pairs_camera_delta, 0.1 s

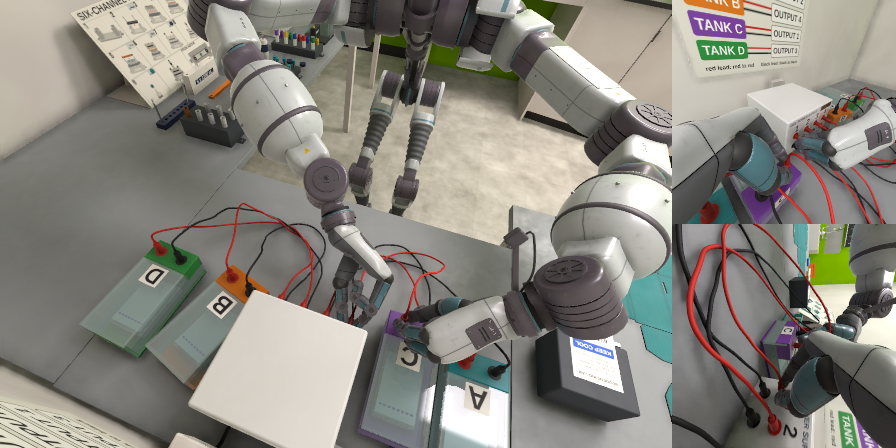R 27 175 576, -30 95 -3, 94 29 -18, 0, tips 22 45 153, 25 71 155, 9 54 81. L 125 172 555, -43 16 89, 73 -51 45, 0, tips 20 -45 152, 25 -70 155, 9 -54 80. Base. Camera 632, 4 -62 -78

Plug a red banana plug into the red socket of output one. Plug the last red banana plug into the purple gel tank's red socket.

R: position x=-8 y=+12 z=-8 rotation rx=-0.2 ry=+0.0 rz=+0.2 thumb thumb_x=+4 thumb_y=+37 thumb_z=-17 index index_x=+6 index_y=-37 index_z=-20 middle middle_x=+0 middle_y=+1 middle_z=-2 | L: position x=-2 y=+14 z=+19 rotation rx=+0.4 ry=+0.6 rz=-0.1 grip=+1 thumb thumb_x=+7 thumb_y=-37 thumb_z=-17 index index_x=+8 index_y=+39 index_z=-21 middle middle_x=+0 middle_y=-2 middle_z=-2 | base forward=+0 left=+0 turn_left=+0.0
